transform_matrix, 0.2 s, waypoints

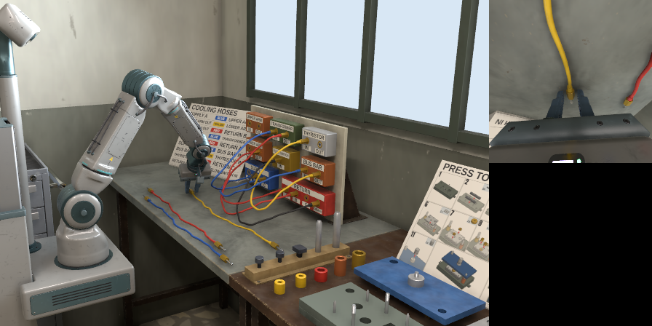R 526 243 19, 10 52 -85, -98 19 0, 26. Base. Camera -266 -1459 611, 50 83 -25, 86 -51 0
matrix: -0.162 -0.982 0.097 0.526 -0.834 0.189 0.519 0.243 -0.527 0.004 -0.850 0.019; gripper: 0.026
base: 0.000 0.000 0.000

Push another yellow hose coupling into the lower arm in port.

matrix: -0.165 -0.981 0.102 0.526 -0.833 0.194 0.517 0.243 -0.527 0.000 -0.850 0.014; gripper: 0.025
